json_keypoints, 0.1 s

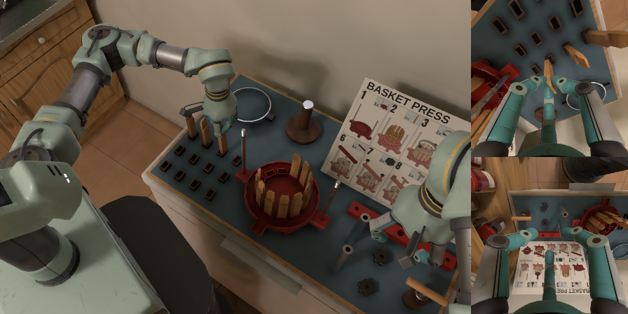R 488 -285 363, 0 0 -100, 23 97 0, 44, tips 0 -30 146, 26 15 146, -26 15 147. L 477 228 145, 0 0 -100, -22 97 0, 5, tips 0 13 148, 8 -5 147, -7 -5 147. Base. Camera 141 -289 990, 31 42 -85, 78 -63 -3
{"right": {"points": [487.8, -284.6, 483.0, 480.3, -315.9, 363.0, 495.3, -253.6, 362.9], "thumb": [0.0, -30.3, 146.2], "index": [25.8, 14.6, 146.3], "middle": [-26.1, 15.2, 146.8]}, "left": {"points": [476.4, 227.5, 265.1, 473.8, 240.1, 145.1, 479.3, 216.0, 145.0], "thumb": [0.0, 12.6, 147.5], "index": [8.1, -5.1, 147.4], "middle": [-7.2, -5.4, 147.3]}, "base": [0.0, 0.0, 0.000]}

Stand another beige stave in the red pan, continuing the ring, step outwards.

{"right": {"points": [487.6, -284.9, 483.0, 480.2, -316.1, 363.0, 495.2, -253.8, 363.0], "thumb": [0.0, -29.5, 145.7], "index": [25.5, 15.4, 146.0], "middle": [-26.3, 14.8, 146.1]}, "left": {"points": [488.8, 203.7, 299.7, 492.0, 213.7, 179.7, 486.2, 194.5, 179.6], "thumb": [0.0, 1.4, 142.3], "index": [4.8, 4.6, 143.6], "middle": [-2.5, 5.4, 142.6]}, "base": [0.0, -0.1, 0.000]}
